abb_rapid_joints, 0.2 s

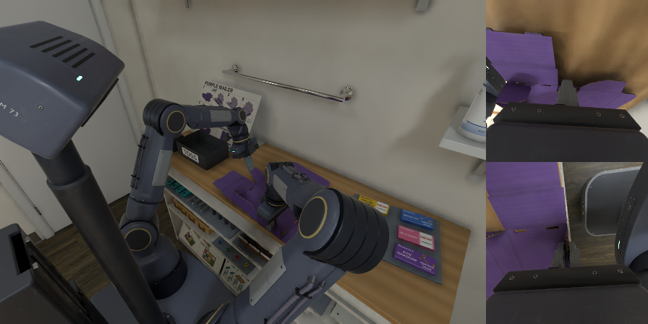R joints -5 24 31 109 -28 62 -38, 378 -48 817, 1 9 -100, -100 2 -1, 9. L joints -23 34 -35 79 22 74 -105, 527 181 843, 0 -37 -93, 100 -1 0, 0. Torso joints 321. Base. Camera -38 -356 1433, 57 59 -58, 70 -71 -3
T_ROB_R: MoveAbsJ [-5.4,24.4,30.9,108.6,-28.3,61.7,-38.2], vmax, fine, tool0;
T_ROB_R: g_MoveTo 8.8;
T_ROB_L: MoveAbsJ [-22.6,34.1,-35.1,78.8,21.6,73.7,-104.5], vmax, fine, tool0;
T_ROB_L: g_MoveTo 0.0;
Set_torso [320.6];
Set_base [0.0,0.0,0.0];

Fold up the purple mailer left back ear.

T_ROB_R: MoveAbsJ [-6.3,25.3,30.7,108.0,-29.1,62.7,-38.0], vmax, fine, tool0;
T_ROB_R: g_MoveTo 0.0;
T_ROB_L: MoveAbsJ [-24.3,34.3,-34.5,78.8,21.6,73.4,-102.2], vmax, fine, tool0;
Set_base [0.0,-0.1,0.0];
